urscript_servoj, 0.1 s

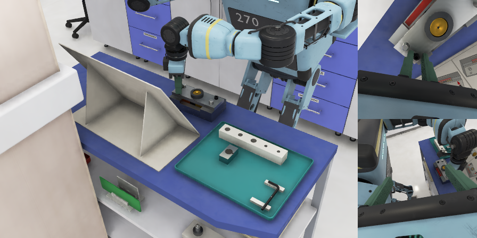R joints 55 60 21 135 -44 86 -12, 261 -233 350, 8 88 -46, 100 -8 3, 110. L joints 110 -2 -92 80 -91 87 -152, 453 -91 68, 1 -1 -100, 81 59 0, 17. Torso joints 456. Base. Camera 1270 663 839, -57 -53 -63, -65 76 -6
servoj([0.9541, 1.0489, 0.3676, 2.3648, -0.7637, 1.5074, -0.2018]) # right
rq_move(0) # right
servoj([1.9158, -0.0345, -1.6074, 1.3971, -1.5857, 1.5245, -2.6451]) # left
rq_move(215) # left
set_torso([0.456])
set_base([0.000, 0.000, 0.0000])

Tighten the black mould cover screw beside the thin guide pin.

servoj([1.9128, -0.0312, -1.6035, 1.4033, -1.5923, 1.5240, -2.1534]) # left
set_base([0.000, 0.000, 0.0001])
